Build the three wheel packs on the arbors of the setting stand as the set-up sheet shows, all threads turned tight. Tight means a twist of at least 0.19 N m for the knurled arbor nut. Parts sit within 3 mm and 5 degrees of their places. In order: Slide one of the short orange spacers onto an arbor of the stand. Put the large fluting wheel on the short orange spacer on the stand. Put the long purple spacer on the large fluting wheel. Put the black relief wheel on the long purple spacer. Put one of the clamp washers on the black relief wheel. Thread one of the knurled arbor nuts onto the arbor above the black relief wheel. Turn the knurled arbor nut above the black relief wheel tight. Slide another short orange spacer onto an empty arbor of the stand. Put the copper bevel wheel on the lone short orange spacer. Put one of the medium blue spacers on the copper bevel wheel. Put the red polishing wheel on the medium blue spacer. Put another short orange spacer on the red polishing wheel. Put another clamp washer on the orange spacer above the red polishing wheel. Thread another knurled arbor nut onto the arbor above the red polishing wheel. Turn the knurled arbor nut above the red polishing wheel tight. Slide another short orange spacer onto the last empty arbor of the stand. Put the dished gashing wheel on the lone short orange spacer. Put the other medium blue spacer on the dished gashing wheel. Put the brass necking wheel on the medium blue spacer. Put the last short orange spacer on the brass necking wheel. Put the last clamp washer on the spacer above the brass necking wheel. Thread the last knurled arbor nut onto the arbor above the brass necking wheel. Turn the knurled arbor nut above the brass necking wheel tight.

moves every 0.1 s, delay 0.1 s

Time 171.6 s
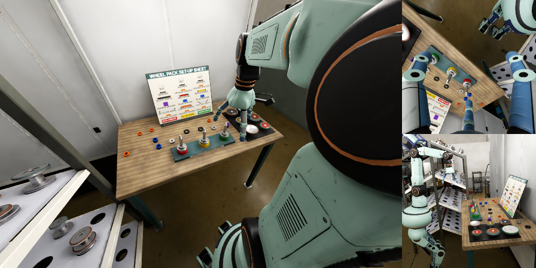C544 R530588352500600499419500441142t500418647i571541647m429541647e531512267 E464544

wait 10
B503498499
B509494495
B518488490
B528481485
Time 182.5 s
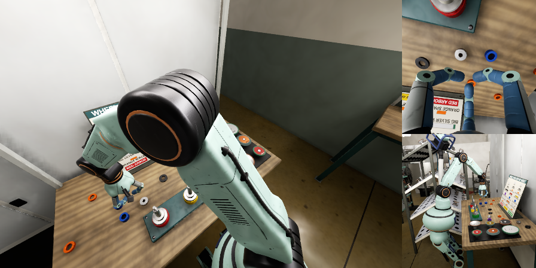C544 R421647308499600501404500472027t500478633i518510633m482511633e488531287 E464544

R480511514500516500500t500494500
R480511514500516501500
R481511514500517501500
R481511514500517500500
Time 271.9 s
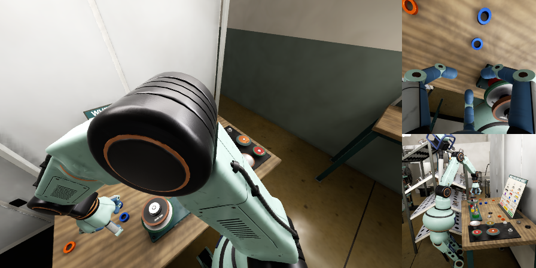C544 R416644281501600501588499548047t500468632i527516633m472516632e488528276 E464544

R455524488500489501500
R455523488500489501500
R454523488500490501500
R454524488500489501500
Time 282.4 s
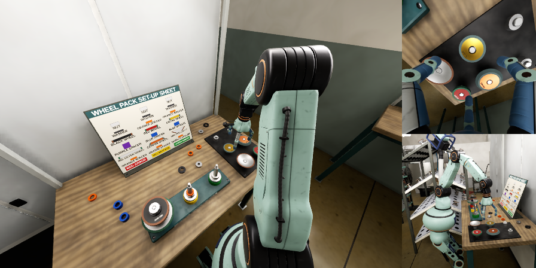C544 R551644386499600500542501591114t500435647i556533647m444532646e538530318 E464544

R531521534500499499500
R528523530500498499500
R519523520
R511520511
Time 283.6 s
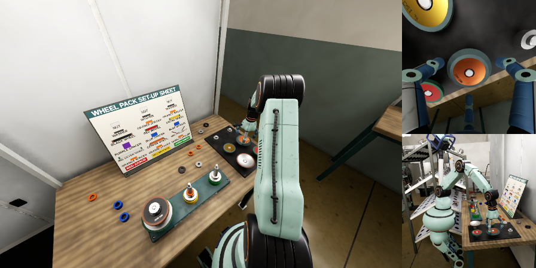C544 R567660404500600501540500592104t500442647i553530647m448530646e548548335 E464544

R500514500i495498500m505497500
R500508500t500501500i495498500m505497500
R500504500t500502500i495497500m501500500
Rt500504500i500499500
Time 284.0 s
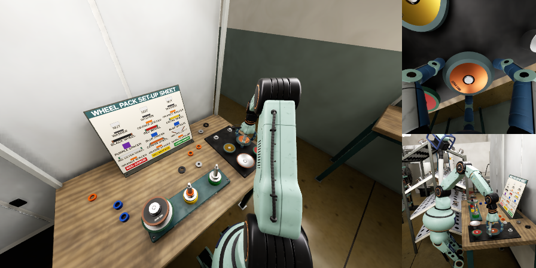C544 R567665404500600501540500592098t500442647i549528646m451528646e548551337 E464544

Rt500501500i497498500m504497500
Rt500504500i492495500m510494500
Rt500506500i489494500m512493500
Rt500507500
Rm510494500
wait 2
R499486499
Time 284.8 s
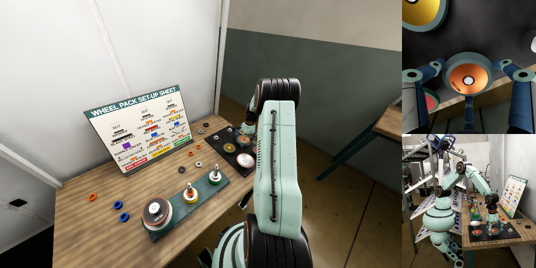C544 R567666404500600501540500592094t500444647i547527647m453527646e548551337 E464544

R498471498
R493459492
R487452485
R479455478
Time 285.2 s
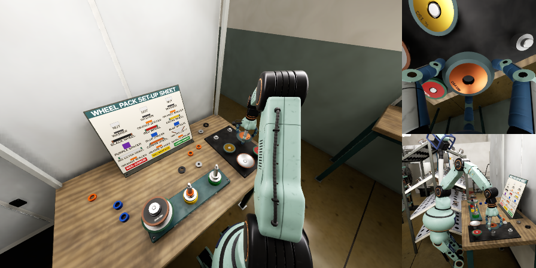C544 R565653402500600501540499592095t500443647i547527647m453527647e547545332 E464544

R473461471
R469469466
R467475464
R465480462
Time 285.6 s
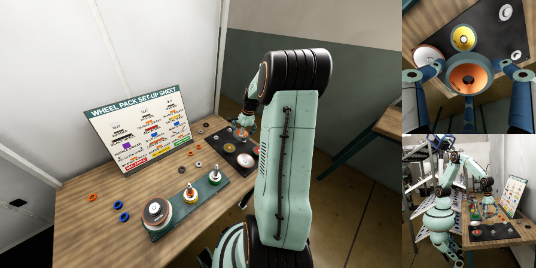C544 R553637389500600501540499592094t500443647i547527647m453527647e540530318 E464544

R464483461
R464486461
R463488460
R462490459
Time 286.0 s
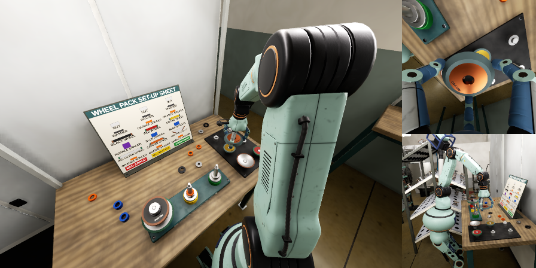C544 R538631371500600501540499592094t500443647i547527647m453527647e533521301 E464544

R463491460
R462492459
R462493460
R463494460499500501500
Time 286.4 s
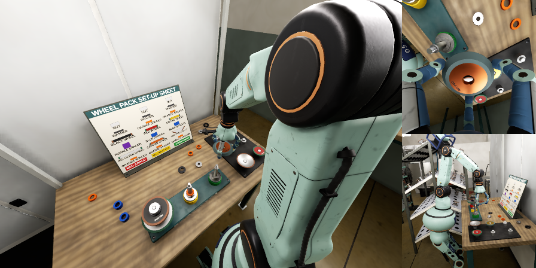C544 R521628353501600501540498592094t500443647i547527647m453527647e529515284 E464544

R462493459
R462493460
R462493460
R462495459
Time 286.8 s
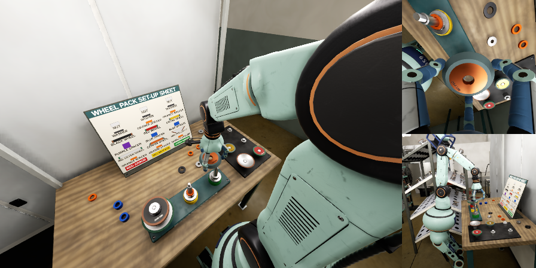C544 R505625336501600502540498592094t500443647i547527647m453527647e531513271 E464544

R463497459
R463503461
R467511465
R477517476
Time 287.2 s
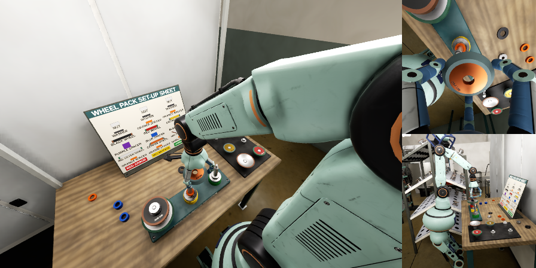C544 R489626319501600502540498592094t500443647i547527647m453527647e536512266 E464544

R488518488
R495511496
R498503498499500501500
R500499499
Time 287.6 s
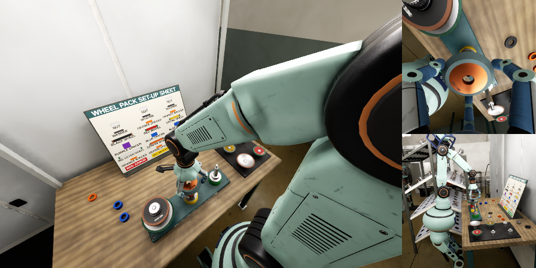C544 R485632313501600501540499592094t500443647i547527647m453527647e533512269 E464544

hold
R500500501
R500508501
R501516501
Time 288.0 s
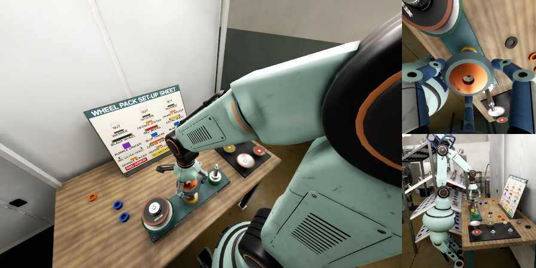C544 R485633314500600501540499592094t500443647i547527647m453527647e533512270 E464544

R501517501
R500515500
R500516499
R500518500
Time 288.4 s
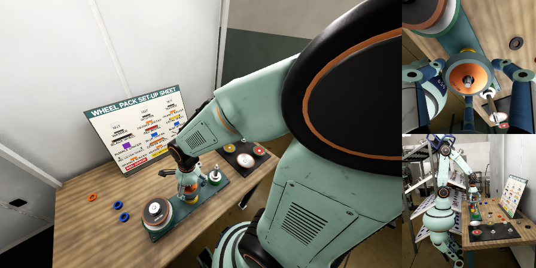C544 R485641314500600500540500592094t500443647i547527647m453527647e528513274 E464544

R500522500
R501524500i492494499m508495499
R501519500
R500511500
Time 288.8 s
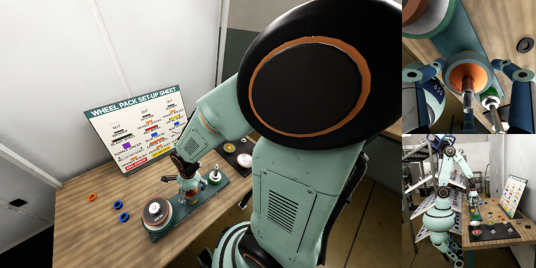C544 R485651314500600500540500592094t500443647i547527647m454526647e521516281 E464544

R500505499
hold
hold
Rt500505500i494495500m506496500
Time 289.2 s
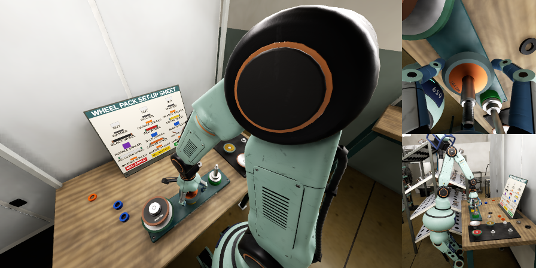C544 R485653314500600501540499592094t500443647i547527646m454526646e519517283 E464544

R500498500t500502500i498498500m502499500
R500497500t500499500i501501500m499501500
R500496500t500497500i503502500m497502500
R500488500t500495500i504502500m496502500
R500480500t500490500i510506500m490506500
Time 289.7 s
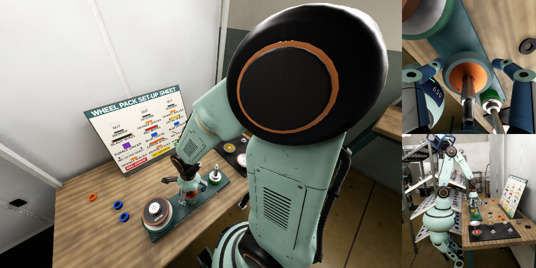C544 R485652314500600501540499592098t500441647i549528646m451528647e519516283 E464544

R501471500t500494500i507504500
R501465500m495503500
R500464500t500501500
R500466500499500500500
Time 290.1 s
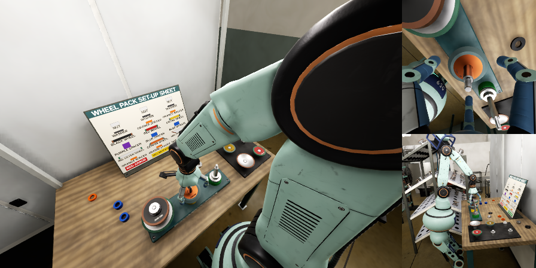C544 R485640314500600501540499592116t500433647i557533647m443533647e528513274 E464544

R500473500
R500482500
R499491501
R500497501
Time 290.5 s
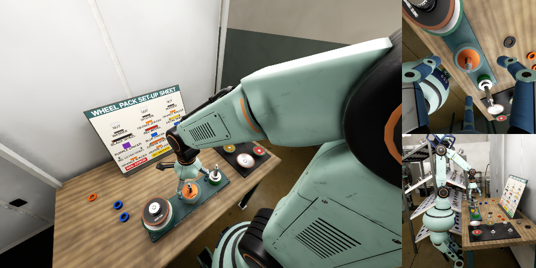C544 R485628314499600500540500592116t500434647i557533647m443533647e536512267 E464544

hold
R500500500
R498500499t500506500i495497500m505497500
R492497498500502501500t500512500i490494500m510494500
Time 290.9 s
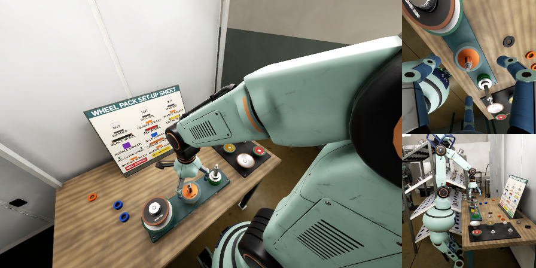C544 R485627314500600500540500592115t500434647i557533647m443533647e536512267 E464544

R485494496500503501500t500511500i489494500m510494500
R474495492500504500500t500507500i489494500m510494500
R466499490499505500500t500504500i489494500m510494500
R460502490499506500500t500504500i490494496m510494497
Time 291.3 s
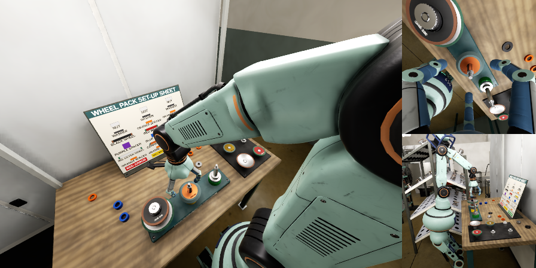C544 R476626311499600500544500590088t500447647i544525647m455526647e534512269 E464544

R459503489500506500500t500506500i490494492m510494493
R459503488500506501500t500507500i489494487m511494488
R459502488499506501500t500511493i496498494m505497493
R459503489499506501500t500512490i497498494m504498494
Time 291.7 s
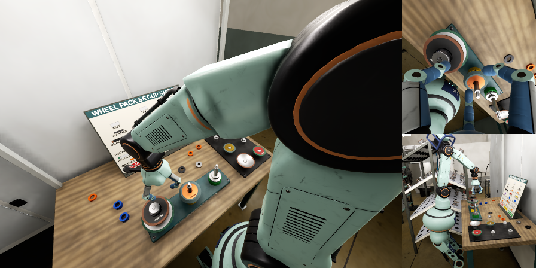C544 R459627306500600500552500585061t500454647i530517636m469518637e524514275 E464544

R458504489500506501500t500511488i498499497m503499496
R458506489500506501500t500509496i495497497m505497497
R459508488499506501500t500509500i487493493m513493493
R461512489499506501500t500498503i501500500m500500499
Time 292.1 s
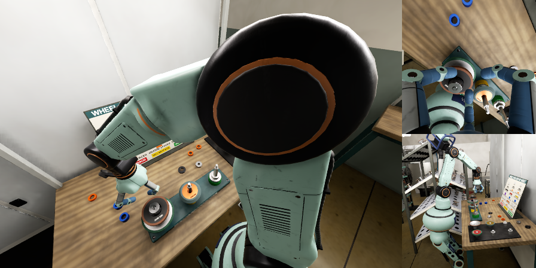C544 R440629301500600500560500580045t500469636i526515632m474515633e511518279 E464544

R463516490500506501500t500498496m496502501
R466521490500506501500t500497496
R468525491500506501500t500500497i503502501
R471530493500506501500t500500499
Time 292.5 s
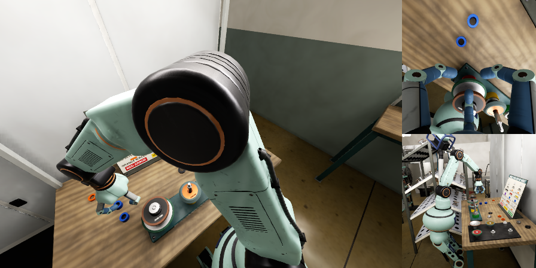C544 R424637297500600500567500574047t500468633i527515632m473515632e496524281 E464544

R476534494500506501500
R482537495500506501500
R487539496500505501500
R491538498500505501500
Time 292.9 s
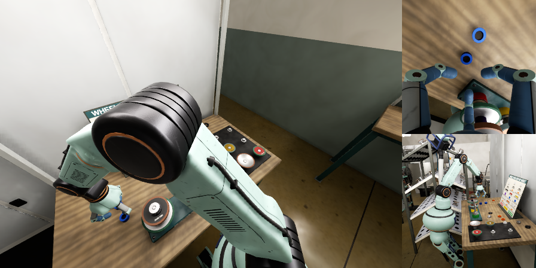C544 R414652294500600500574500567048t500468633i528516633m472516632e482533282 E464544

R495534499500505501500
R498527499500504500500
R500519500500502500500
R500509500
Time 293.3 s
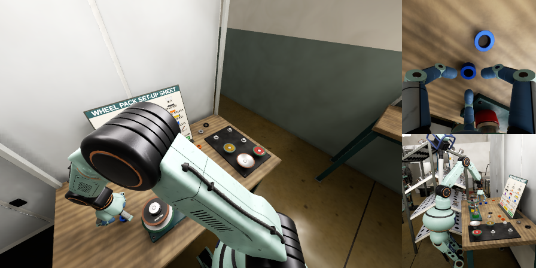C544 R412666294500600500578500562048t500468633i528516633m472516632e473541284 E464544

hold
hold
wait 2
R501509500t500504500i496498500m504498500
R502518499500501500500
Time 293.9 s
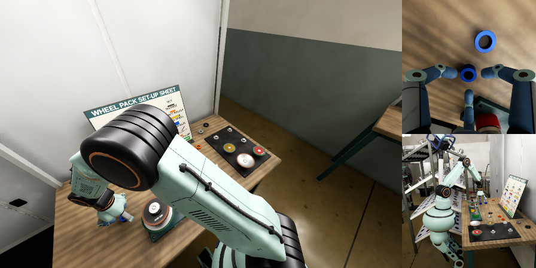C544 R412667294499600500578500562048t500468633i528516633m472516632e472543284 E464544

R501516499i496498500m504498500
R500508500t500507500i496497500m504498500
R500503500i496497500m504498500
Ri496498500m504498500
